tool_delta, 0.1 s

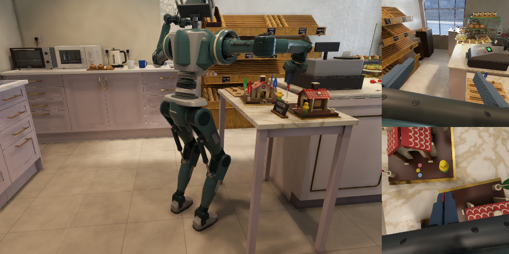R 536 215 1332, -5 88 47, 99 0 12, 1. L 32 -127 1986, 94 12 33, 30 24 -92, 110. Base. Camera 1226, 0 34 94, 100 1 0

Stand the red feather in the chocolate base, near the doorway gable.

R498499505500500500499 L500500500 B500500500
